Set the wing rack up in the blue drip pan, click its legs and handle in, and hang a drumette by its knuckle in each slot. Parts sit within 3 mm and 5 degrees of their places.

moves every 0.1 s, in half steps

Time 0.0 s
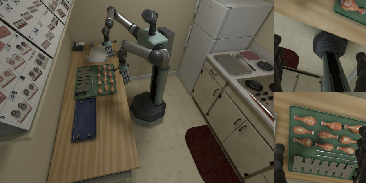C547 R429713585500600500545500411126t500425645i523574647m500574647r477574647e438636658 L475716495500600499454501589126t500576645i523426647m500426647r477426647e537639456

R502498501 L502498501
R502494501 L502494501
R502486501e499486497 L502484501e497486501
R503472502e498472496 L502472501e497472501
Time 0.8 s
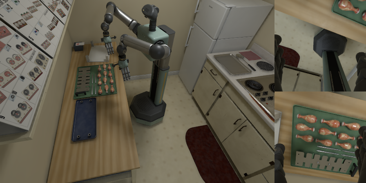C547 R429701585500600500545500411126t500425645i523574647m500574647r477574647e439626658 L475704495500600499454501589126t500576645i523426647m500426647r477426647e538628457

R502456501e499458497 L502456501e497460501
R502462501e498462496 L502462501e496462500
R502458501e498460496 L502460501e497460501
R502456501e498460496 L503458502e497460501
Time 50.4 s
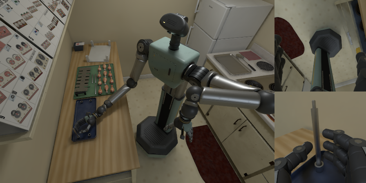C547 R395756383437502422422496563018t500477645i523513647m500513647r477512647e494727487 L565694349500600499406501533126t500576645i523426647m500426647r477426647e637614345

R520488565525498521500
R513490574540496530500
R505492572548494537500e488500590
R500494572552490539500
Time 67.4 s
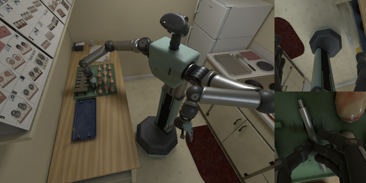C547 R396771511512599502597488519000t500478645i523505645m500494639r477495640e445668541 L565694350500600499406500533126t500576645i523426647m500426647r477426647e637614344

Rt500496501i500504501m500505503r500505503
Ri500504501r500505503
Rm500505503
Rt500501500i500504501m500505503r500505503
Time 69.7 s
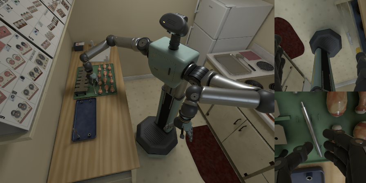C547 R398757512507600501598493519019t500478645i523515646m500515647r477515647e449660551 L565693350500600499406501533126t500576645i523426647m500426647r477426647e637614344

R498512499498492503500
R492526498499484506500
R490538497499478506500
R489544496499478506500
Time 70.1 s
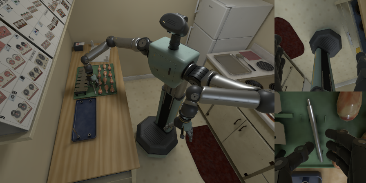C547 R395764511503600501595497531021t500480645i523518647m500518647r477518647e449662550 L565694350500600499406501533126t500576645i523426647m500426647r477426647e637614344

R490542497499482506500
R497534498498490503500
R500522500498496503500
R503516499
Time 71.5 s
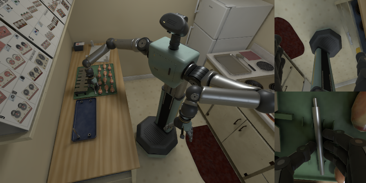C547 R394772511501600500592499538011t500484645i523512646m500513647r477512647e448665548 L565694350500600499406501533126t500576645i523426647m500426647r477426647e637614344

Rt500504500i500495500m500494500r500495500
R500498500t500499500i500498500m500495500r500499500
Rt500502499m500499499r500498499
Rt500506497i500498498m500498498r500497498
Ri500497498r500496498
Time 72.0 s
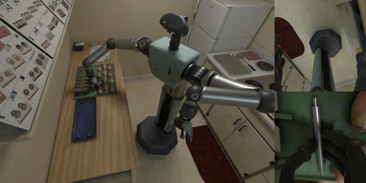C547 R394772511501600500592499538008t500486644i523511647m500511647r477511647e448666548 L565694350500600499406501533126t500576645i523426647m500426647r477426647e637614344

Rt500506498m500497499
Ri500496499m500496499
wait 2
R502496501
R502492501
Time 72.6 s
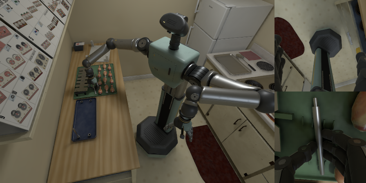C547 R394772511501600500592499538007t500486644i523511647m500511647r477511647e448665548 L565694350500600499406501533126t500576645i523426647m500426647r477426647e637614344

R504490500500504500500
R506492501500512500500
R511494504500518500500
R515496506500524500500
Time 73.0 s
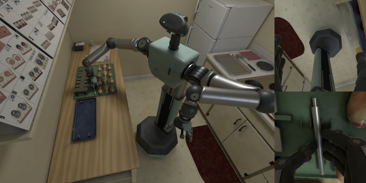C547 R395771511500600500595500531007t500486644i523510646m500510647r477511647e449665549 L565694350500600499406501533126t500576645i523426647m500426647r477426647e637614344

R513500505500522500500
R508504502500516500500
R504504500
hold
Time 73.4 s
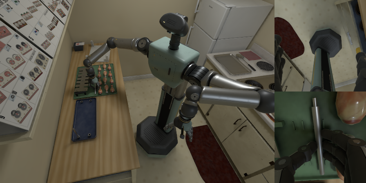C547 R397771512500600500598500519007t500486644i523510646m500510647r477511647e449665550 L565694350500600499406501533126t500576645i523426647m500426647r477426647e637614344

hold
hold
Rt500504499i500498499m500498499r500497499
Rt500501500i500499500m500499500r500499500
Rt500499500i500501500m500501500r500501500
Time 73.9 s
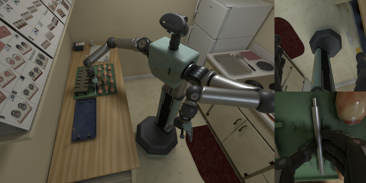C547 R397772512501600500598499519008t500485645i523510647m500511647r477511647e449665550 L565694350500600499406501533126t500576645i523426647m500426647r477426647e637614344

hold
Ri500501500m500501500r500501500
Rt500499500i500502500m500502500r500502500
Rt500497500i500503500m500504500r500504500
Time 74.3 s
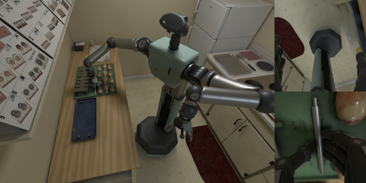C547 R397772512501600500598499519010t500485645i523512647m500512647r477512647e449664550 L565694350500600499406501533126t500576645i523426647m500426647r477426647e637614344

Rt500495500i500506500m500506500r500506500
Rt500497500
Rt500498500
hold
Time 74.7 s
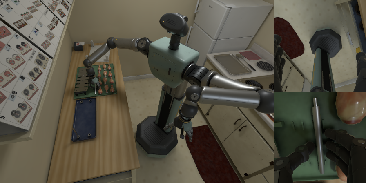C547 R397772512501600500598499519019t500481645i523517647m500518647r477518647e449664550 L565694350500600499406501533126t500576645i523426647m500426647r477426647e637614344

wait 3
R503496499
R503486499
R502474501
R502454501
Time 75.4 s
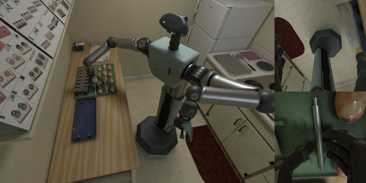C547 R397769512500600500598500519019t500481645i523518647m500518647r477518647e450663551 L565694350500600499406501533126t500576645i523426647m500426647r477426647e637614344

R502440501
R503446502
R504466500
R502482501
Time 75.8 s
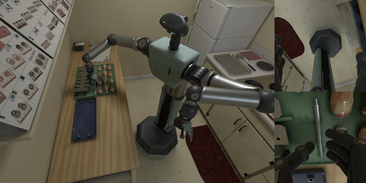C547 R397759512500600500598500519019t500481645i523518647m500518647r477518647e451659553 L565694350500600499406501533126t500576645i523426647m500426647r477426647e637614344

hold
hold
hold
Rt500496500i500498500m500498500r500498500
hold
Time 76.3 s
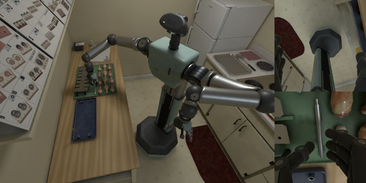C547 R397758512501600500598499519020t500480645i523517647m500518647r477518647e450659553 L565694350500600499406501533126t500576645i523426647m500426647r477426647e637614344

Rt500497500m500498500r500498500
R503498499i500498500m500497500r500497500
Ri500498500
Ri500497500m500497500r500497500
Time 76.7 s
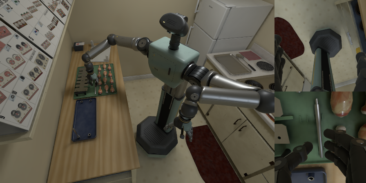C547 R397758512501600500598499519019t500477645i523514647m500514647r477514647e450659553 L565694350500600499406501533126t500576645i523426647m500426647r477426647e637614344

hold
hold
hold
R504512500501500498500
R504528500501500494500
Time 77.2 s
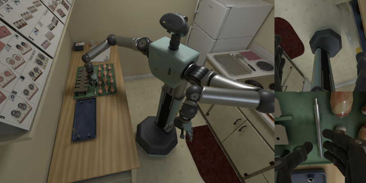C547 R397760512502600500598498519018t500477645i523513647m500513647r477513647e450660553 L565694350500600499406501533126t500576645i523426647m500426647r477426647e637614344

R504546500502500492500
R504554500502502492500
R504544500
R502526501
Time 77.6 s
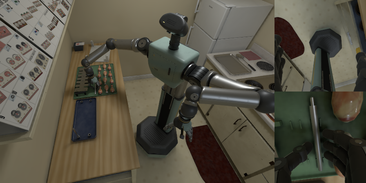C547 R397770512507600501598493518018t500477645i523513647m500513647r477513647e448666547 L565694350500600499406501533126t500576645i523426647m500426647r477426647e637614344

hold
R503500502
hold
hold
